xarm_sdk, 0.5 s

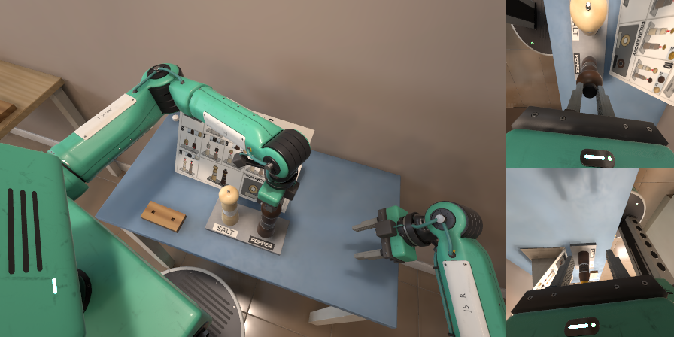R 482 -343 182, -22 45 -86, -90 -44 0, 60. L 432 -115 214, -1 0 -100, 99 11 -1, 25. Base. Camera 158 -213 806, 46 28 -84, 57 -82 4
right.set_servo_cartesian([482.4, -342.8, 181.8, 179.9, 30.2, -63.9])
right.set_gripper_position(461)
left.set_servo_cartesian([432.1, -115.4, 213.7, -179.4, 0.0, 96.2])
left.set_gripper_position(192)
base.move(0.0, 0.0, 0.0)

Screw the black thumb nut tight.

right.set_servo_cartesian([482.2, -342.7, 181.9, 179.9, 30.1, -63.9])
left.set_servo_cartesian([432.0, -114.6, 213.8, -179.5, 0.0, 96.6])
left.set_gripper_position(292)
